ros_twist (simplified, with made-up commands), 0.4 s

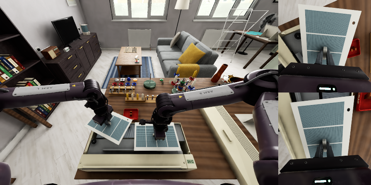R 350 -102 178, 0 0 -100, 100 0 0, 11. L 421 199 196, 0 0 -100, 91 -42 0, 11. Base. Head 0 45. Camera 137 0 751, 70 0 -71, 0 -100 0

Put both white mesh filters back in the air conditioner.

right_twist: {linear: {x: -0.001, y: 0.000, z: 0.001}, angular: {x: 0.00, y: 0.00, z: 0.00}}
right_gripper: {position: 0.000}
left_twist: {linear: {x: -0.115, y: -0.043, z: -0.004}, angular: {x: 0.00, y: 0.01, z: 0.71}}
left_gripper: {position: 0.000}
cmd_vel: {linear: {x: 0.000, y: 0.000}, angular: {z: 0.000}}
head: {pan: 0.00, tilt: 0.00}
